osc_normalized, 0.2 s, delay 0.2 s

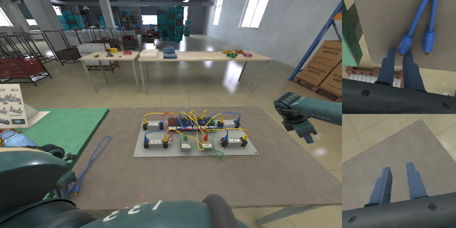R 596 -414 202, 1 -71 -70, -100 -3 1, 24. L 106 503 17, -37 -8 -92, 21 -98 0, 14. Base. Head 19 39. Camera 110 28 585, 73 26 -63, 33 -94 0

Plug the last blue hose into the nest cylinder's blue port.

[0.000, 0.000, 0.000, 0.000, 0.000, 0.000, 0.56, -0.001, 0.001, 0.021, 0.000, 0.000, 0.000, 0.61, 0.000, 0.000, 0.000, 0.000, 0.000]
